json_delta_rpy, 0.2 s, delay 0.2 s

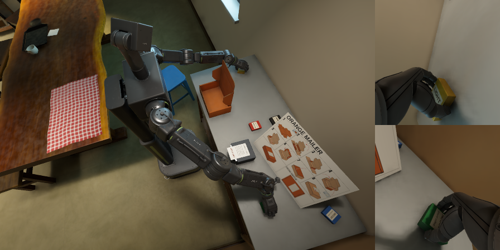R 470 -664 16, 0 -9 -100, 3 -100 9, 49, tips 13 9 105, 18 71 105, 3 71 105, -11 71 102, -23 67 92. L 701 260 15, 29 25 -92, -78 62 -8, 49, tips 13 -8 105, 18 -70 105, 4 -70 105, -11 -68 102, -23 -66 92. Base. Camera 186 -604 1119, -1 45 -89, 95 -26 -14

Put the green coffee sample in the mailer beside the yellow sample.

{"right": {"position": {"x": -0.2, "y": 0.1, "z": 22.1}, "grip": 0.43, "thumb": {"thumb_x": -1.2, "thumb_y": 0.9, "thumb_z": 0.1}}, "left": {"position": {"x": -0.1, "y": 0.2, "z": 22.4}, "grip": 0.43}}
